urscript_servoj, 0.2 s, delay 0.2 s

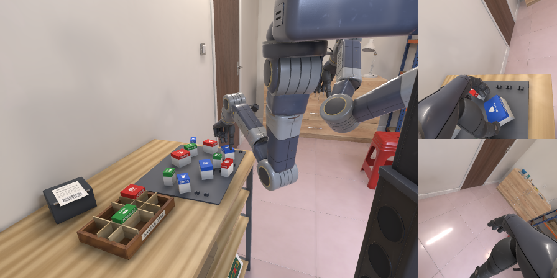R joints -55 64 46 97 -49 -97 -15, 533 -64 1058, 0 0 -100, 100 0 0, 96, tips 15 -12 123, 21 106 124, 4 106 125, -13 107 122, -28 104 102. L joints 3 17 19 102 -4 -81 -4, 498 337 860, 0 0 -100, -94 -34 0, 61, tips 15 -9 124, 24 -85 126, 6 -85 125, -10 -40 67, -21 -39 60. Torso joints 581. Base. Camera -450 377 1259, 93 4 -37, 2 -100 -5
servoj([-0.9514, 1.1193, 0.8059, 1.6960, -0.8549, -1.6916, -0.2695]) # right
rq_move(0) # right
set_thumb([0.015, -0.012, 0.123]) # right
set_index([0.021, 0.106, 0.124]) # right
set_middle([0.004, 0.106, 0.125]) # right
set_ring([-0.013, 0.107, 0.122]) # right
set_little([-0.028, 0.104, 0.102]) # right
servoj([0.0480, 0.3004, 0.3305, 1.7811, -0.0620, -1.4138, -0.0649]) # left
rq_move(92) # left
set_thumb([0.015, -0.009, 0.124]) # left
set_index([0.024, -0.085, 0.126]) # left
set_middle([0.006, -0.085, 0.125]) # left
set_ring([-0.010, -0.040, 0.067]) # left
set_little([-0.021, -0.039, 0.060]) # left
set_torso([0.581])
set_base([0.000, 0.000, 0.0000])

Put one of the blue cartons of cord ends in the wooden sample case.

servoj([0.0436, 0.2598, 0.3322, 1.7495, -0.0575, -1.3449, -0.0476]) # left
rq_move(117) # left
set_thumb([0.015, -0.014, 0.124]) # left
set_index([0.024, -0.080, 0.126]) # left
set_middle([0.006, -0.080, 0.125]) # left
set_little([-0.021, -0.039, 0.061]) # left
set_base([0.000, 0.000, 0.0001])
